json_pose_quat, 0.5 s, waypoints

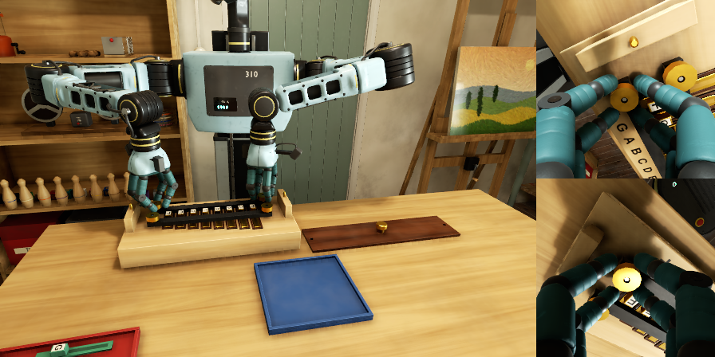R 396 -191 83, 0 0 -100, -73 69 0, 14, tips 18 -15 131, 19 15 132, -19 15 132, -19 -14 131. L 357 62 84, 0 0 -100, 97 -26 0, 13, tips 19 15 131, 19 -15 131, -19 -14 131, -19 15 131. Base. Camera 1083 46 442, -92 4 -40, 4 100 1
{"right": {"position": [0.396, -0.191, 0.083], "rotation": [0.000, -0.395, 0.919, 0.001], "gripper": 0.014, "thumb": [0.018, -0.015, 0.131], "index": [0.019, 0.015, 0.132], "middle": [-0.019, 0.015, 0.132], "ring": [-0.019, -0.014, 0.131]}, "left": {"position": [0.357, 0.062, 0.084], "rotation": [0.002, 0.794, 0.608, -0.002], "gripper": 0.013, "thumb": [0.019, 0.015, 0.131], "index": [0.019, -0.015, 0.131], "middle": [-0.019, -0.014, 0.131], "ring": [-0.019, 0.015, 0.131]}, "base": [0.000, 0.000, 0.000]}

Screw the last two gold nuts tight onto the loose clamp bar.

{"right": {"position": [0.396, -0.191, 0.081], "rotation": [0.002, -0.742, 0.670, -0.001], "middle": [-0.019, 0.016, 0.131]}, "left": {"position": [0.357, 0.062, 0.082], "rotation": [0.001, 0.469, 0.883, -0.001], "thumb": [0.019, 0.014, 0.131], "middle": [-0.019, -0.015, 0.132]}, "base": [0.000, 0.000, -0.001]}
